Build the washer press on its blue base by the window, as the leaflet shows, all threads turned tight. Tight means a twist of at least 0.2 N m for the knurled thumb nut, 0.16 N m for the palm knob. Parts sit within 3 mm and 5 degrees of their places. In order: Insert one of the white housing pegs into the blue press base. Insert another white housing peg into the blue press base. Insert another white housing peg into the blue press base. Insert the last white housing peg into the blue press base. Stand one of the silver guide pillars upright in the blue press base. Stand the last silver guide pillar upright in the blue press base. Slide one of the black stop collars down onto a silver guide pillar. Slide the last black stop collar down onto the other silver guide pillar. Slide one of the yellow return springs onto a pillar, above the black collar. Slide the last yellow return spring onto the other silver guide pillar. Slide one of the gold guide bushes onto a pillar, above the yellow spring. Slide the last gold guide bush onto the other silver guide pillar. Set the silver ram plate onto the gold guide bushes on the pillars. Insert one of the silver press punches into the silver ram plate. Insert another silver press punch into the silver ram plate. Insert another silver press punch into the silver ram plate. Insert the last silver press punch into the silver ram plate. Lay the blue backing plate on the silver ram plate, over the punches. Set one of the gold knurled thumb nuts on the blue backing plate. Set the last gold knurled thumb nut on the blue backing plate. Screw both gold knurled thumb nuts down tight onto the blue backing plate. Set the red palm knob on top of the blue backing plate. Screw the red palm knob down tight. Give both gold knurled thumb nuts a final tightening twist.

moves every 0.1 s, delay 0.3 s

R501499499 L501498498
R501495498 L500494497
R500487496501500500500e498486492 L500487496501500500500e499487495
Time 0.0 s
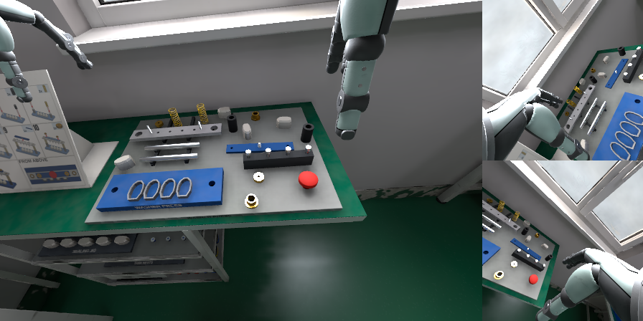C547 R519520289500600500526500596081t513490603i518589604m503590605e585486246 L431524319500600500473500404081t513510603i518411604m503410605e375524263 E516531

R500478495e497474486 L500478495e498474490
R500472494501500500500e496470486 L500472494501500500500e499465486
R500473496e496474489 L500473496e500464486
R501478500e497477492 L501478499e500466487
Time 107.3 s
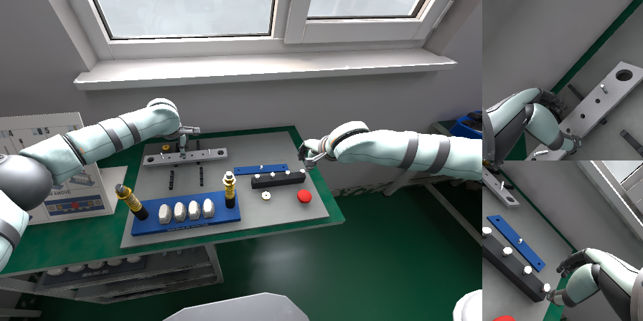C548 R552610346499600500486500599033t512517605i520562605m506562606e619550285 L452622367503598483516482403049t513493604i520432605m505431605e412562291 E491541

L499502498t499500500i499500500m500501500
L499501498t500493500i499503500m500503500
R499498499 Lt500492499i500505499m500505499
Lt501490499
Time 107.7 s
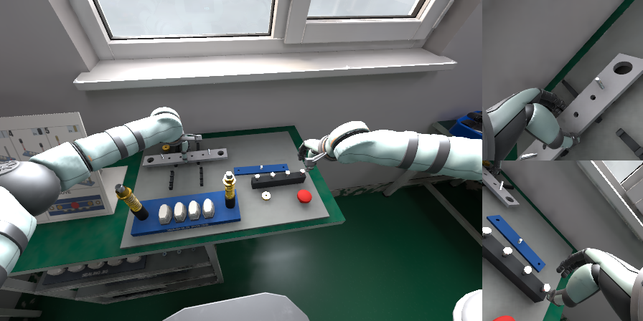C548 R552610346499600500486500599033t512517605i520562605m506562606e619550285 L452627367503598483516482403041t513489604i520435605m505435605e413566291 E491541

Lt501489499i500505500m500505499
Lt501488499i500506500
Lt501487499m500506499
L500498499t501486498i499507499
L500496499t501485498
L500487497t501484497m499507498
L500475494t501482497i499510499m499509498
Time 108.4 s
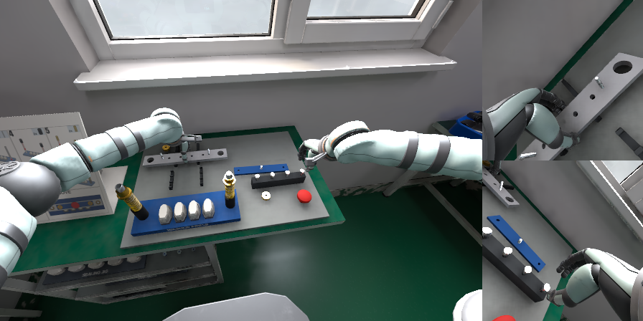C548 R552610346499600500486500599033t512517605i520562605m506562606e619550286 L452628367503598482516482403040t513488605i520436605m506435605e413566291 E491541

L502464484t501486497i500510498m500509498
L505457473t500491498i500508499m500507499
L507456466t499509503i501497501m500497502
L504471476t499506503i501500501m500500502
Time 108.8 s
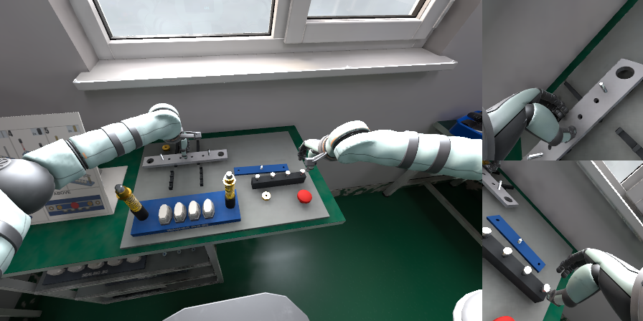C548 R552610346499600500486500599033t512517605i520562605m506562606e619550285 L453622366503598483516482403021t514475602i519442605m505441604e411563290 E491541

L501490491t499503502i501501501m500502501
Lt500497501
L499499500500500500500t500496500i500504500m500504500
Lt500496500i500505500m500504500
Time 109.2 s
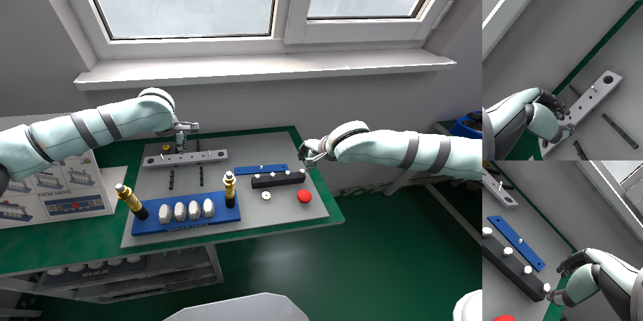C548 R552610346499600500486500599033t512517605i520562605m506562606e619550286 L455607355503599483516483403018t513475604i520445605m505444605e403554288 E491541

Lt500496500m500504500
L500498498t500496500i500505500m500504500
Lt500496500i500505500m500504500
Lm500502500
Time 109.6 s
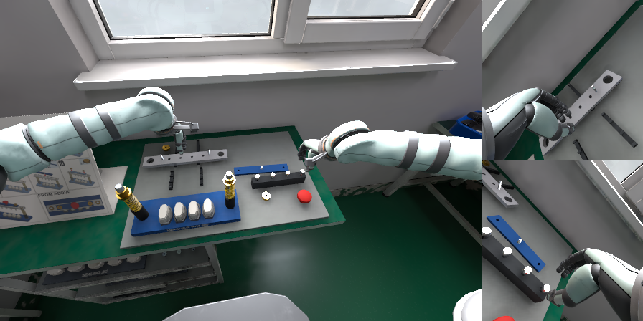C548 R552610346499600500486500599033t512517605i520562605m506562606e619550285 L455607355503599483516483403009t513471604i520450605m505449605e403554287 E491541

L499500501501500500500t500508500i499491500m500493500
L499502503502500501500t500515500i500487500m500486500
L498509509505500504500t500519500i500482500m500484500
L496518518509501508500t500519500i500480500m500482500
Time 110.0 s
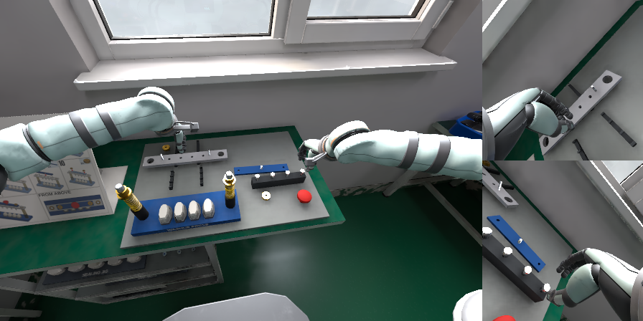C548 R552610346499600500486500599033t512517605i520562605m506562606e619550286 L455606355503598483516483403000t513467604i521456605m505454605e403554287 E491541

L495522519509501509500t500516500i500483500m500484500
L496521515508501507500
L498514509506501504500m500495500
L499506503
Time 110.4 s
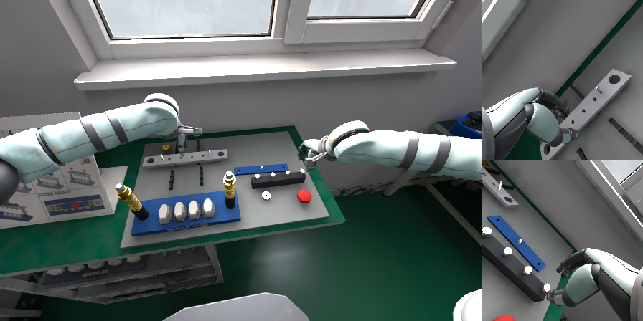C548 R552610346499600500486500599033t512517605i520562605m506562606e619550286 L454611360497599490516491402037t513485605i520437606m505436605e406557289 E491541

hold
hold
hold
hold
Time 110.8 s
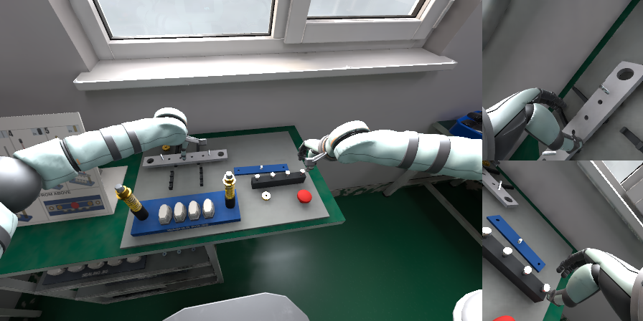C548 R552610346499600500486500599033t512517605i520562605m506562606e619550285 L453618365490599498515500401057t513495605i520426605m505426605e409562289 E491541

hold
L499501498t500496500i500503500m500503500
L499505498t500495500i500504500m500505500
L499511498t500495500i500504500m500505500
L499516499t500496500i500505500m500505500
L500516499t500496500i500505500m500505500
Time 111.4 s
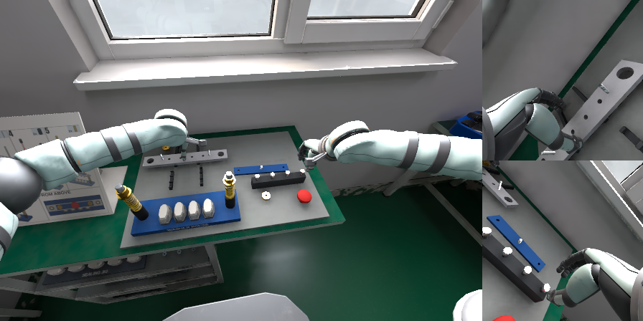C548 R552610346499600500486500599033t512517605i520562605m506562606e619550285 L453619365490599498515500401054t513494605i520428605m505427605e409562289 E491541

L500513498t500496500i500505500m500505500
L499507498t499496500i500505500m500505500
L499503498t499500500i499501500m500501500
Lt500489498i499506499m500506498
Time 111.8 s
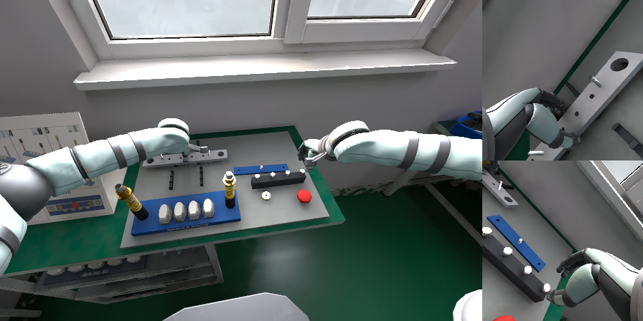C548 R552610346499600500486500599033t512517605i520562605m506562606e619550285 L453626365490599498515500401043t513489605i520433605m505434605e410566289 E491541

Lt502477495i499511498m500511497
Lt503469491i499516496m500515495
hold
Lt503470491i498517497m499517496
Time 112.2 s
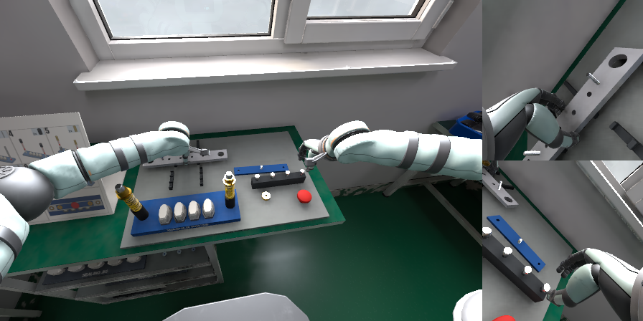C548 R552610346499600500486500599033t512517605i520562605m506562606e619550285 L453628365490599499515500401039t513486604i520435605m505435605e410567289 E491541

hold
L500497499
L500495498
L500486497
L500474494
L502463485e489479499
L505453475
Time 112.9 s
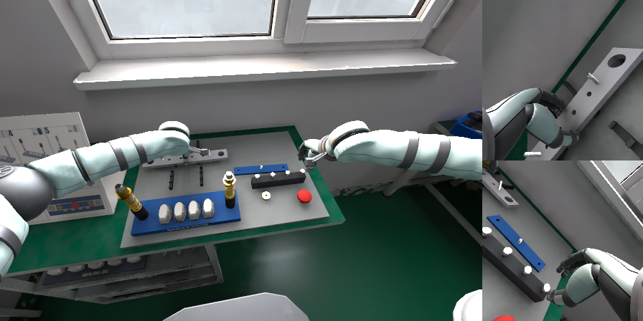C548 R552610346499600500486500599033t512517605i520562605m506562606e619550285 L453627365490599498515500401038t513486605i520435606m505436606e410567289 E491541

L507450465
L509451458
L510453455
L510455453
